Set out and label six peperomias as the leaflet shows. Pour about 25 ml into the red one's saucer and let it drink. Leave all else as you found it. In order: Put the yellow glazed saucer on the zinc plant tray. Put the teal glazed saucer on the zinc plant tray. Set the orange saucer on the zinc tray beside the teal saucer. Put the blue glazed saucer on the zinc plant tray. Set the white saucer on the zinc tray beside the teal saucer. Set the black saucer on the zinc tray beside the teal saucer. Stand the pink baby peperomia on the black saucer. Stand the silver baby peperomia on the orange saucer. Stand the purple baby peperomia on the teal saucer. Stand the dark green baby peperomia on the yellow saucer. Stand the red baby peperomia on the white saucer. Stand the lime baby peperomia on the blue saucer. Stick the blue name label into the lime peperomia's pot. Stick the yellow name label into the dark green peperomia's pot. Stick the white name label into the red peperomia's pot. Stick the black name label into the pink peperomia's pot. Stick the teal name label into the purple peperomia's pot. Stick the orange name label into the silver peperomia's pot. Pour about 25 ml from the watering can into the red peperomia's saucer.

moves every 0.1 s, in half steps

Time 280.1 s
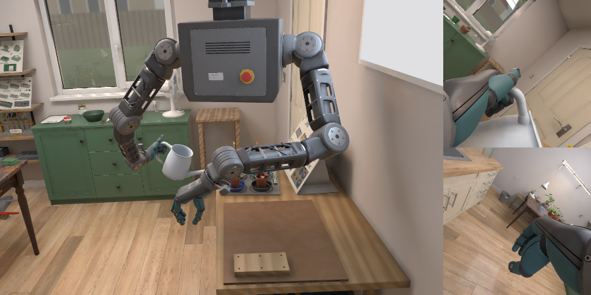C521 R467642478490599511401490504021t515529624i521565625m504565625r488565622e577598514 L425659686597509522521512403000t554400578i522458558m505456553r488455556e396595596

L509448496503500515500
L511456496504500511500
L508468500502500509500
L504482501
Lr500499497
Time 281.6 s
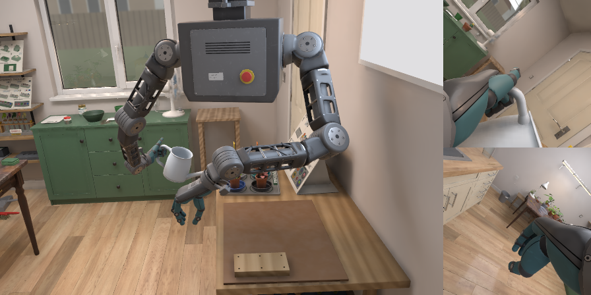C521 R467642478490599511401490504021t515529624i521565625m504565625r488565622e577598514 L424664687598502521521509403000t554400578i522458557m505456553r488455555e401598601

L495492503496500491500
L496466501496500491500
L496438501494500489500
L494414501495500485500e448460445
L494400499495498483500
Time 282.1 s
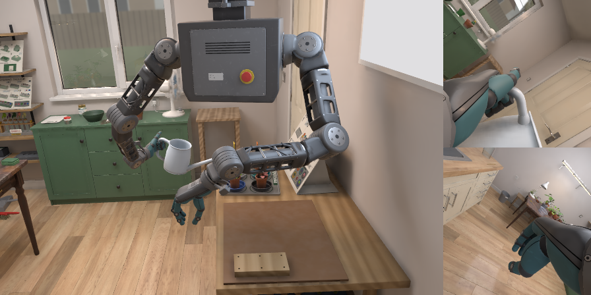C521 R467642478490599511401490504021t515529624i521565625m504565625r488565622e577598514 L423651687597493521522504402000t554400578i522458557m505456553r488455555e395594595

L495396497493496482500
L491400494494494480500
L487410491496492481500
L484424489496490481500
L480436486496488481500
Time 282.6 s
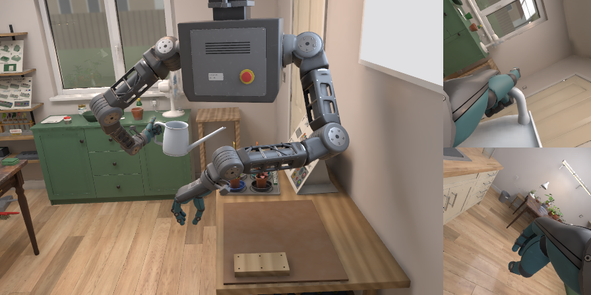C521 R467642478490599511401490504021t515529624i521565625m504565625r488565622e577598514 L421629685594481528528496404000t554400578i522458558m505456553r488455555e384581582

L479446484495488483500
L479454484497488483500
L482462486497488485500
L486470489496490487500
L491478492498494491500
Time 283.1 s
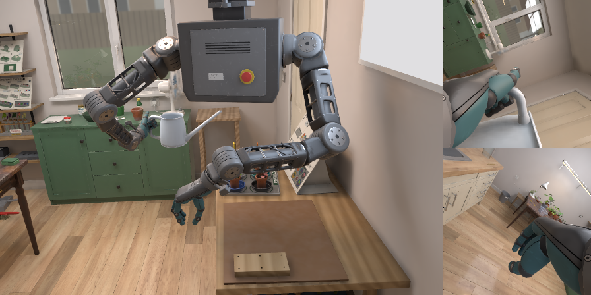C521 R467642478490599511401490504021t515529624i521565625m504565625r488565622e577598514 L417619682588472538537491407000t554400578i522458558m505456553r488455555e383576572

L493484496499496494500
L498492500499498494500
hold
hold
L500496502 B499500498
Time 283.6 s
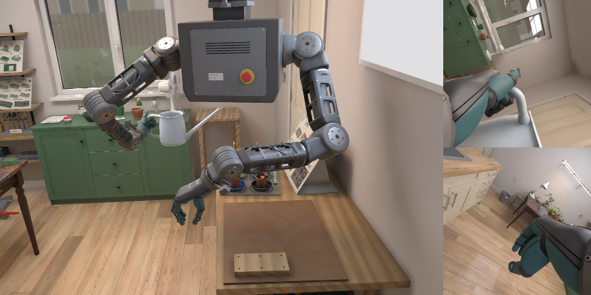C521 R467642478490599511401490504021t515529624i521565625m504565625r488565622e577598514 L416618681587471539538491408000t554400578i522458558m505456553r488455555e383575571

B496499493
B492498485
B487496476
B483495468
B478494460
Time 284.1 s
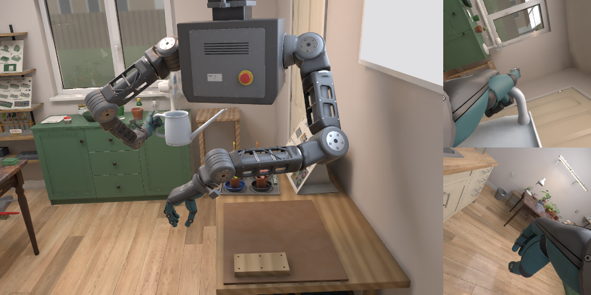C521 R461642475491599511401490512021t515529624i521565625m504565625r488565622e574598505 L425618682590470532530491405000t554400578i522458558m505456553r488455555e383575574

B474492452
B469489445
B465486439
B462483433
L500498500498500496500 B459479427
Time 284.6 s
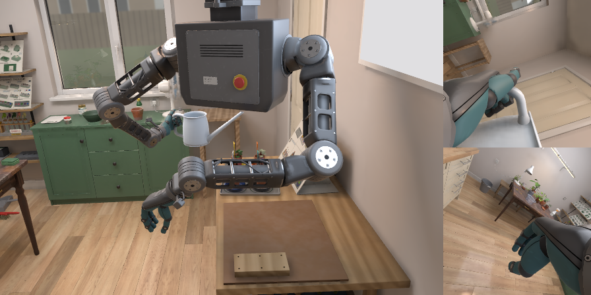C521 R443642469494599513406490532021t515529624i521565625m504565625r488565622e561598476 L452618678595470512510491401000t554400578i522458558m505456553r488455555e388575581

B457475422
B455471419
B454468416
B455464413
B456460411
